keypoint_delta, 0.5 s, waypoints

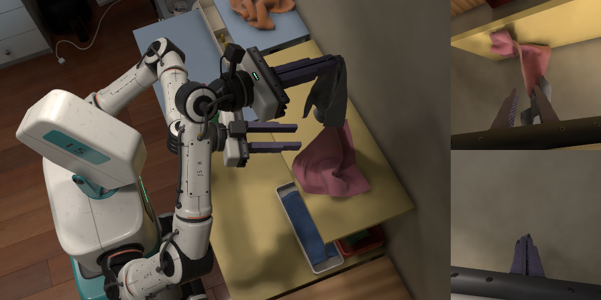R 124 730 555, 89 20 40, 41 0 -91, 2. L 72 990 551, 95 28 11, -12 0 99, 36. Base. Camera 1515, -8 88 47, 100 9 0

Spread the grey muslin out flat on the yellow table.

R500499499501501497497501505 L532502506497505504499505495 B500500500
